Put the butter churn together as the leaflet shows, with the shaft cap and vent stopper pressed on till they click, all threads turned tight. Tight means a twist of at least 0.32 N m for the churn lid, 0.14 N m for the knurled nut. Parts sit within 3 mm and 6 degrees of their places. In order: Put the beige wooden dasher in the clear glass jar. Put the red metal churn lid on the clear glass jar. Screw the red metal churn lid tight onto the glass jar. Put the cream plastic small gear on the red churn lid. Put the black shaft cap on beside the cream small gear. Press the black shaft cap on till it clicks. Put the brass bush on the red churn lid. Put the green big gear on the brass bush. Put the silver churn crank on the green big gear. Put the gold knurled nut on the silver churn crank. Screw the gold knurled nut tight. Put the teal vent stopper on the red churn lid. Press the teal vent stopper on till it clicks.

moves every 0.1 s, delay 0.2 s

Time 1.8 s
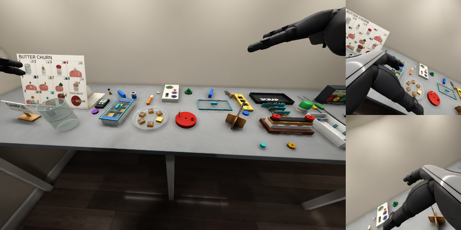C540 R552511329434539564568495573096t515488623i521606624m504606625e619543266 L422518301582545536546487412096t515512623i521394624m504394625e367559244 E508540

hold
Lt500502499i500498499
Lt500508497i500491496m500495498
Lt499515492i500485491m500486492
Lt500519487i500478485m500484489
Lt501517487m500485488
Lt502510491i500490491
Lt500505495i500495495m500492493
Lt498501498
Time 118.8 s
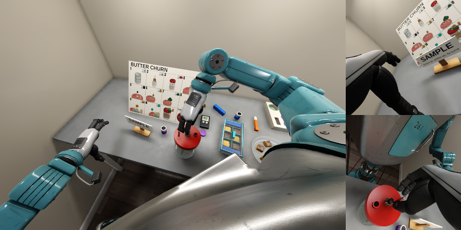C551 R515588309501600500438500422024t515527624i524566625m507566625e594560319 L431607303498591541506541409096t516525616i521381616m504381617e391590203 E473551

hold
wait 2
Rt504502500i500504501m500501500
Rt528515497i502523501m500512503
Rt546533485i503553491m500545502
Rt545550468i502560480m499564493
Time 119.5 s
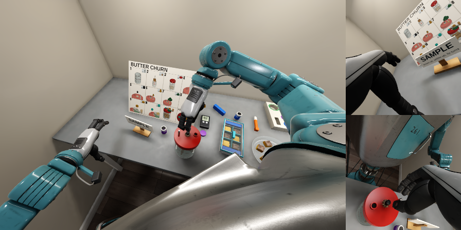C551 R515586309501600499438500422024t518528624i524569626m507567625e593560320 L431607303498591541506541409096t516525616i521381616m504381617e391590203 E473551

Rt520557457i501551472m497567476
Rt495548462i500528479m497541478
Rt491526478
Rt490512491i500505495m500508492
Rt494503499i500502498m500506494
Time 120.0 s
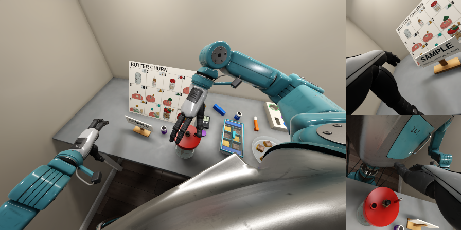C551 R515586309501600499438500422031t564598577i527641600m504647609e593560320 L431607303498591541506541409096t516525616i521381616m504381617e391590203 E473551

R500497500499500501500
R501493500498501503500
R501488499495502506500
R502483497491502508500
R502485496487503511500
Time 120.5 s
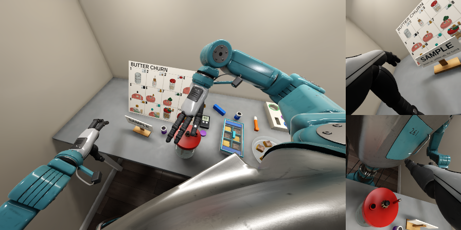C551 R516584309498600497437496422030t556604574i527644597m504654602e596559319 L431607303498591541506541409096t516525616i521381616m504381617e392590203 E473551

R502495496485504513500
R503508496485504514500
R503519497487503512500
R502523497490502509500
R501519498493502506500
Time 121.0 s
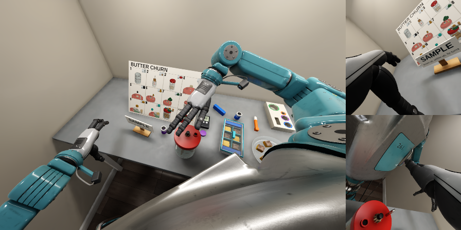C551 R516582306475593474437464431030t556604574i527644597m504654602e605560310 L431607303498591541506541409096t516525616i521381616m504381617e391590203 E473551

R501511499496502503500
R500504499499501501500
R500501500
R500500500
hold
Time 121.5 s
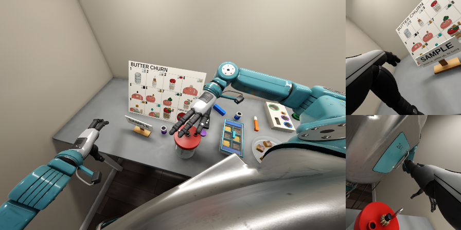C551 R516588305467588467439453437030t556604574i527644597m504654602e607561308 L431607303498591541506541409096t516525616i521381616m504381617e391590203 E473551

R499503499
R497508497
R494517494500499500500
R491527491
R490535489
